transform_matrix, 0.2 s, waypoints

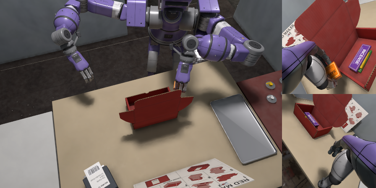R 413 -430 973, 0 0 -100, 69 72 0, 75, tips 15 2 124, 21 91 125, 4 91 125, -13 93 122. L 456 53 981, 2 1 -100, -99 13 -1, 40, tips 14 -16 124, 21 -71 126, 4 -71 125, -13 -71 121. Base. Camera 1065 -63 1889, -51 -6 -86, -9 100 -2
right matrix: -0.720 0.694 -0.002 0.413 0.694 0.720 -0.001 -0.430 0.001 -0.002 -1.000 0.973; gripper: 0.075; thumb: 0.015 0.002 0.124; index: 0.021 0.091 0.125; middle: 0.004 0.091 0.125; ring: -0.013 0.093 0.122
left matrix: -0.126 -0.992 0.015 0.456 -0.992 0.126 0.006 0.053 -0.007 -0.014 -1.000 0.981; gripper: 0.040; thumb: 0.014 -0.016 0.124; index: 0.021 -0.071 0.126; middle: 0.004 -0.071 0.125; ring: -0.013 -0.071 0.121
base: 0.000 0.000 0.000

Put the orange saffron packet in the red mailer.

right matrix: -0.720 0.694 -0.001 0.413 0.694 0.720 0.001 -0.430 0.001 0.000 -1.000 0.973; ring: -0.013 0.092 0.122
left matrix: 0.100 -0.995 0.023 0.482 -0.995 -0.100 0.001 -0.003 0.001 -0.023 -1.000 0.962; gripper: 0.025; thumb: 0.014 -0.034 0.121; index: 0.020 -0.060 0.124; middle: 0.004 -0.067 0.124; ring: -0.013 -0.069 0.121
